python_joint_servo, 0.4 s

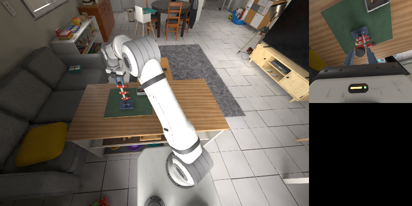R joints -31 42 75 0 63 -132, 609 336 1039, 0 0 -100, -29 -96 0, 37. Torso joints 556. Base. Camera -2 143 1580, 60 -6 -80, -9 -100 0
arm.servo_j([-0.548, 0.738, 1.305, 0.002, 1.099, -2.300])
arm.gripper.move(0.037)
torso.move(0.556)
base.move(0.000, 0.000, 0.000)

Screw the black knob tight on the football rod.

arm.servo_j([-0.547, 0.737, 1.308, 0.004, 1.096, -2.823])
arm.gripper.move(0.019)
